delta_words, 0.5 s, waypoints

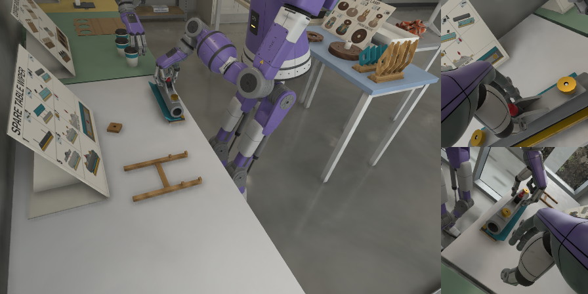R -280 514 1146, 0 100 0, 52 0 -86, 41, tips 16 19 124, 24 75 125, 6 74 125, -10 40 66. L -142 550 970, -1 100 0, 91 1 41, 26, tips 15 -23 124, 25 -63 126, 5 -64 125, -10 -43 56. Base. Camera 1428, 8 66 75, 99 -11 0

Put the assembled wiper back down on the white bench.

R up 1 near 1 ccw 1 open 1t501501500i500500500m499500499r500500500 L up 2 tipaway 0 close 14t502469489i497518493m501514494r500501500 B499500500
